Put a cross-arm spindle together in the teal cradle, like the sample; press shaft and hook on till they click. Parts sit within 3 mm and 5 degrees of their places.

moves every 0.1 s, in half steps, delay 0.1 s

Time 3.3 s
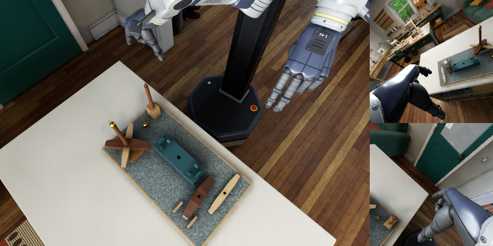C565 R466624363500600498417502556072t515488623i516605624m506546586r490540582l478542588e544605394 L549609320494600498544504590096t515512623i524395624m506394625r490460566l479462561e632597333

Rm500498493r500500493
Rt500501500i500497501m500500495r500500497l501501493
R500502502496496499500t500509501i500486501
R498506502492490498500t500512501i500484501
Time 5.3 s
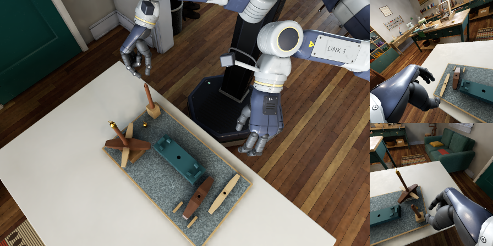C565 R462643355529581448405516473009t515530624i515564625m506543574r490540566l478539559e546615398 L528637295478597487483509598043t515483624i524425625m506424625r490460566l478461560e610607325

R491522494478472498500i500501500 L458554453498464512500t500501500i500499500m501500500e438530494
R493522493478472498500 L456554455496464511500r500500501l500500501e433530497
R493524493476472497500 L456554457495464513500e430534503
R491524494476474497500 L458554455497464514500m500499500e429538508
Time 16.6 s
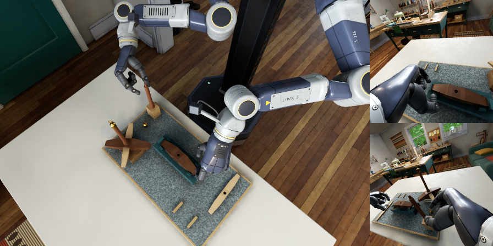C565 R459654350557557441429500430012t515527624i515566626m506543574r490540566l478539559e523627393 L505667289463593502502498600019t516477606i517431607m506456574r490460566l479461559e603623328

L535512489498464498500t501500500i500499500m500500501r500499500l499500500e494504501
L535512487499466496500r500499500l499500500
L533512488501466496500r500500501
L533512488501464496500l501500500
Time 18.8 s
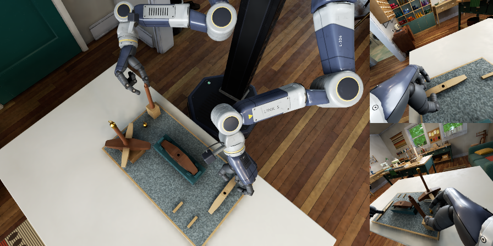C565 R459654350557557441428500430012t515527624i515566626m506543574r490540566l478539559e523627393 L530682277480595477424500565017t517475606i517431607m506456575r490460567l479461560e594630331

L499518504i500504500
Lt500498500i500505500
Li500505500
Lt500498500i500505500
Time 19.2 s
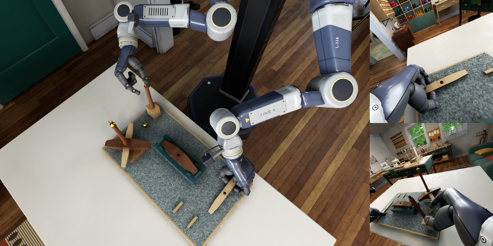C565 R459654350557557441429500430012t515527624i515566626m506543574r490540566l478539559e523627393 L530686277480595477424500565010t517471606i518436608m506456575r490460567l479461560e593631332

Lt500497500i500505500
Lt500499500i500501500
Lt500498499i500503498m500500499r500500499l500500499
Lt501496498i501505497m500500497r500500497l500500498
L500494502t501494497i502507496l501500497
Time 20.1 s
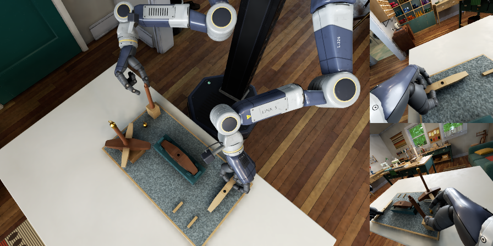C565 R459654350557557441429500430012t515527624i515566626m506543574r490540566l478539559e523627393 L530679280480595477424500565007t518469606i518438608m506456570r490460562l479461556e595629331

L487466597500502500500m500500497r500500497l500500498
L484472603e489510506
L475482605502502500500m500500497r500499497l500499498e472510507
L466490601502502500500e457514510
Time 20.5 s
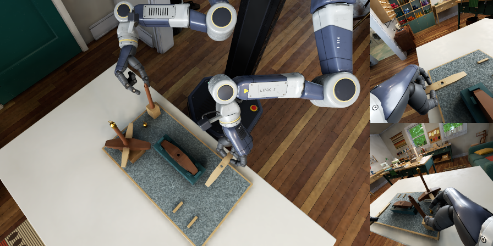C565 R459654350557557441429500430012t515527624i515566626m506543574r490540566l478539559e523627393 L527672301479595477425500566007t518469607i518438608m506456567r490460559l479460553e592632332

L452502590502502500500m500500497l500499498e442504505
L444512577m500499498r499499499e432482495
L451516554500502498500e442482497
L465514534e458496504
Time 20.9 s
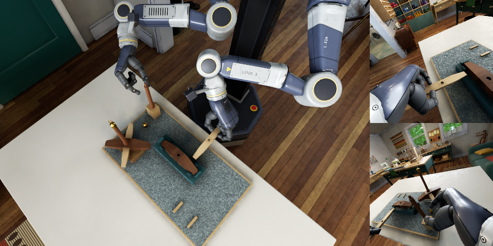C565 R459654350557557441428500430012t515527624i515566626m506543574r490540566l478539559e523627393 L516673320479595478426499567007t518469607i518438608m506456564r490459557l478459551e579631333

L482506517502502500500m500499499r500499499l500499499
L495500505
hold
hold
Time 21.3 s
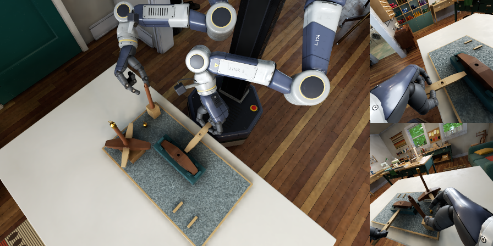C565 R459654350557557441429500430012t515527624i515566626m506543574r490540566l478539559e523627393 L512675322479595479427499568007t518469607i518438608m506455563r490458556l478458551e577631333

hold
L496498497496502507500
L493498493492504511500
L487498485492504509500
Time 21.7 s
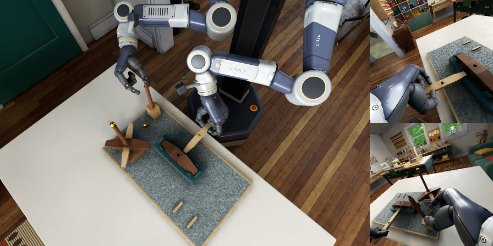C565 R459654350557557441429500430012t515527624i515566626m506543574r490540566l478539559e523627393 L511675321475594477428498569007t518469607i518438608m506455563r490458556l478458550e578631333

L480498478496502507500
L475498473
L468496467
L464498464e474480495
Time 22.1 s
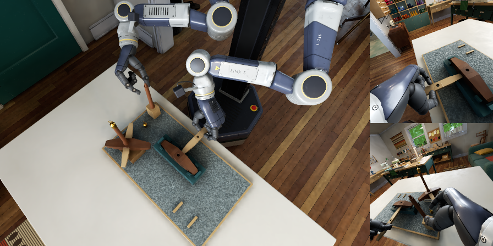C565 R459654350557557441429499430012t515527624i515566626m506543574r490540566l478539559e523627393 L506674316472593476428496570007t516469607i518438608m506455563r490458556l478458550e576630333

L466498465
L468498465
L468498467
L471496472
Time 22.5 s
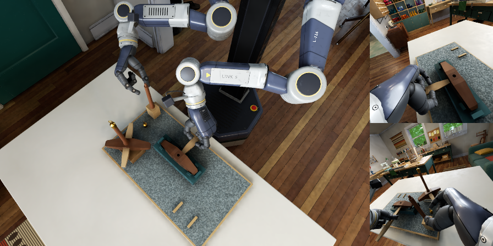C565 R459654350557557441428500430012t515527624i515566626m506543574r490540566l478539559e523627393 L499675309472593476428496570007t516469607i518438608m506455563r490458556l478458550e571627332

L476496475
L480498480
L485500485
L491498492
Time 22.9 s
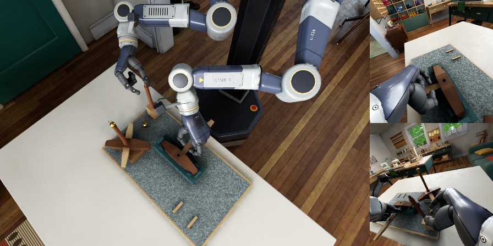C565 R459654350557557441428500430012t515527624i515566626m506543574r490540566l478539559e523627393 L495675304472593476428496570006t517468606i518440607m506455563r490458556l478458550e567625333

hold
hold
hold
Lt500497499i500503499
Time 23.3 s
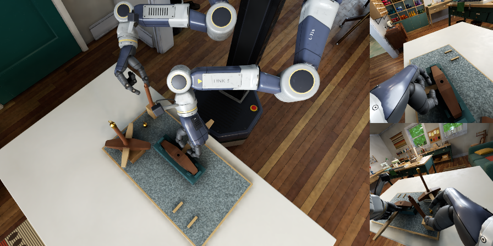C565 R459654350557557441428500430012t515527624i515566626m506543574r490540566l478539559e523627393 L495674303471593476429496570005t518468606i518440607m506455563r490458556l478458550e567625333

Lt499500500i500501500
Lt500502500i500498500
Lt500504502i500497500
Lt500505501i499494500m500500501
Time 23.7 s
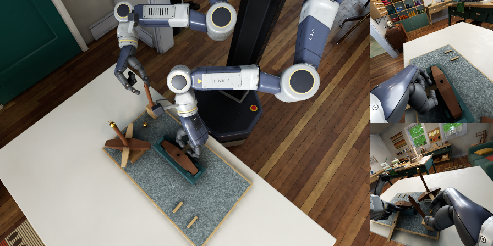C565 R459654350557557441428500430012t515527624i515566626m506543574r490540566l478539559e523627393 L495674303471593475429496570008t517469606i518439607m506455563r490458556l478458550e567625333

Lt500507500i499491500m500501505r500501504l500502503
Lm500502507l500501503
Lm500502507r500501507l501502506
Lm500500506r500501505l501501503
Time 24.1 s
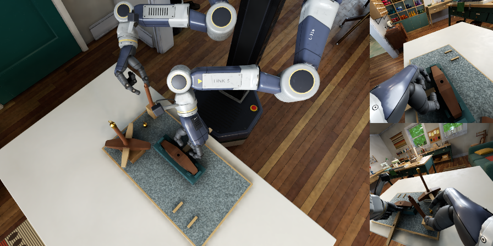C565 R459654350557557441429500430012t515527624i515566626m506543574r490540566l478539559e523627393 L495674303471593476429496570018t517476606i517430607m506456569r490459560l478460554e567625333

Lm500500505r500501504l500500502
L502486500498502502500r500500502l501501503
L506464499497504504500r500500502e511484488
L513456494494510509500r500500502l501501503e532484482
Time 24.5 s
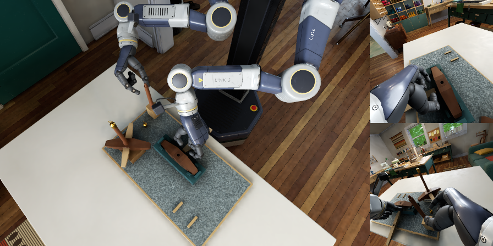C565 R459654350557557441429500430012t515527624i515566626m506543574r490540566l478539559e523627393 L495671303470592475430496571018t517476606i517430607m506457574r490460565l479461558e568623332

L523466488489518516500e561498481
L529476485486522520500
L532480484486524522500
L532480484485524524500
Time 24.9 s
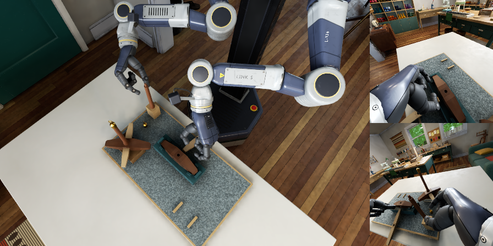C565 R459654350557557441429500430012t515527624i515566626m506543574r490540566l478539559e523627393 L500664299453584472442495582018t517476606i517430607m506457574r490460566l479461559e585624328

L532480484485524524500
L530482483485524524500e596504509
L530482483485524524500
L530482483486524522500
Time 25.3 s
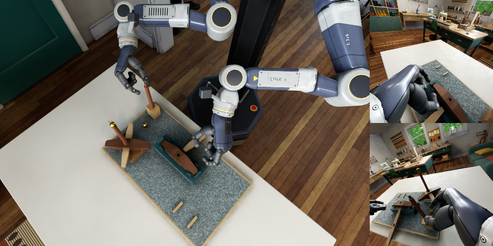C565 R459654350557557441429500430012t515527624i515566626m506543574r490540566l478539559e523627393 L506660295434570474460496591018t517476606i517430607m506457574r490460566l479461559e606626331

L528482483486522522500
L523484486488518520500
L518490493491514515500
L511494498495510507500
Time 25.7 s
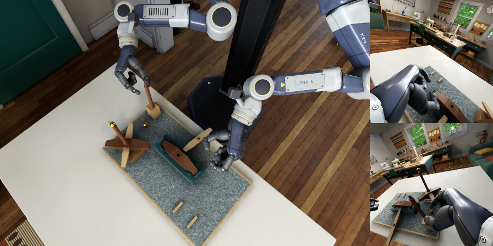C565 R459654350557557441429500430012t515527624i515566626m506543574r490540566l478539559e523627393 L511656292421558479473500596018t517476606i517430607m506457574r490460566l479461559e621628337

hold
L500498500
hold
hold
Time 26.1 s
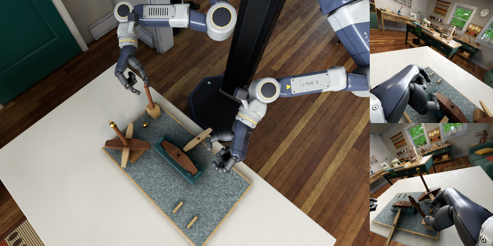C565 R459654350557557441429500430012t515527624i515566626m506543574r490540566l478539559e523627393 L511656292421557480475500597018t517476606i517430607m506457574r490460566l479461559e623628338

L499506516502492498500e488506498
L498516530503486494500e476516497
L497528544504480491500e461530501
L495536554506474489500e446540504
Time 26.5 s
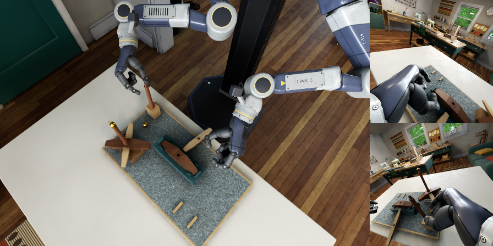C565 R459654350557558441429500430012t515527624i515566626m506543574r490540566l478539559e523627393 L511660297425561474466499594018t517476606i517430607m506457574r490460566l479461559e618631338

L495540558509470487500e436542506
L496540560509470487500e429540507
L496542562509470487500e425538510
L496540560507470487500e423540519
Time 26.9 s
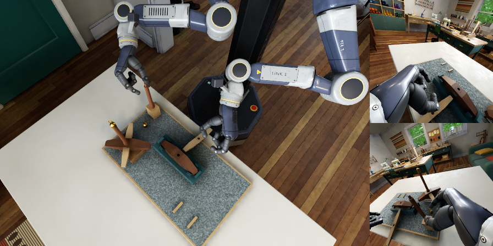C565 R459654350557557441428500430012t515527624i515566626m506543574r490540566l478539559e523627393 L511669309438569462446497584018t517476606i517430607m506457574r490460566l479461559e603640340

L495538556507472487500e430548537
L496536552507474487500e439552551
L498528540506480491500e455540544
L499518526503486494500e470524529
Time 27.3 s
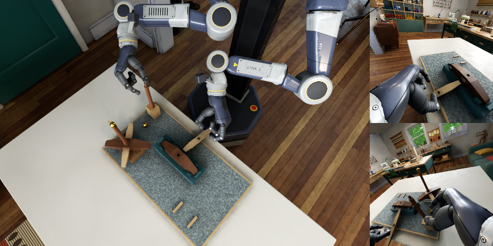C565 R459654350557557441428500430012t515527624i515566626m506543574r490540566l478539559e523627393 L511677320453576456430499572018t517476606i517430607m506457574r490460566l479461559e590650349

L502508513
L501502506
L500498502500500500500
hold
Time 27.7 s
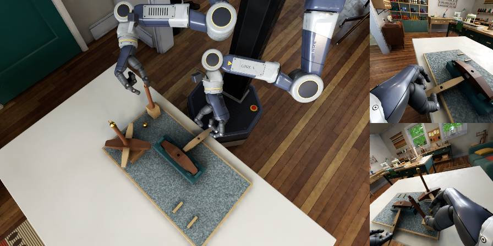C565 R459654350557557441429500430012t515527624i515566626m506543574r490540566l478539559e523627393 L511679322455577455428499570018t517476606i517430607m506457574r490460566l479461559e588652351

L500502500
L498518498e501510515
L496532497500500498500e500520529
L494536497e499522535
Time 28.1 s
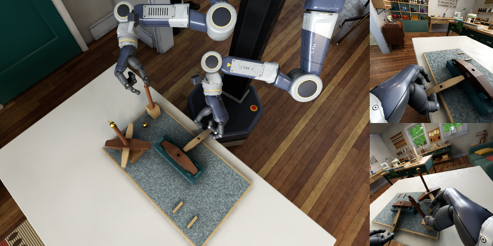C565 R459654350557557441429500430012t515527624i515566626m506543574r490540566l478539559e523627393 L510683321456577455428500570018t517476606i517430607m506457574r490460566l479461559e589654354

L496530497e500520531
L500518500e500512518
hold
hold
